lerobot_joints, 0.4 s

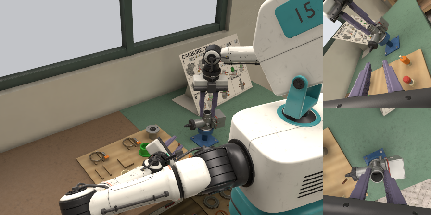R joints 105 6 -109 63 -69 82 -107, 545 -25 142, 0 0 -100, -33 -94 0, 34. L joints 35 78 -72 131 -38 -14 -124, 450 152 107, 71 -64 -31, -64 -39 -66, 31. Torso joints 388. Base. Camera -437 557 914, 78 -30 -55, -36 -93 1
{"right_j1.pos": 104.9, "right_j2.pos": 5.9, "right_j3.pos": -108.7, "right_j4.pos": 63.4, "right_j5.pos": -68.9, "right_j6.pos": 81.7, "right_j7.pos": -107.0, "right_grip.pos": 27, "left_j1.pos": 34.7, "left_j2.pos": 78.3, "left_j3.pos": -72.3, "left_j4.pos": 131.2, "left_j5.pos": -38.0, "left_j6.pos": -14.5, "left_j7.pos": -124.4, "left_grip.pos": 24, "t1.pos": 387.9, "forward.pos": 0.0, "left.pos": 0.0, "turn_left.pos": 0.0}

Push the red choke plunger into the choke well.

{"right_j1.pos": 106.5, "right_j2.pos": 5.3, "right_j3.pos": -111.2, "right_j4.pos": 63.1, "right_j5.pos": -66.1, "right_j6.pos": 80.6, "right_j7.pos": -74.8, "right_grip.pos": 0, "left_j1.pos": 55.9, "left_j2.pos": 81.5, "left_j3.pos": -82.8, "left_j4.pos": 120.9, "left_j5.pos": -39.8, "left_j6.pos": 14.6, "left_j7.pos": -99.2, "left_grip.pos": 24, "t1.pos": 387.9, "forward.pos": -0.2, "left.pos": 0.2, "turn_left.pos": 0.0}
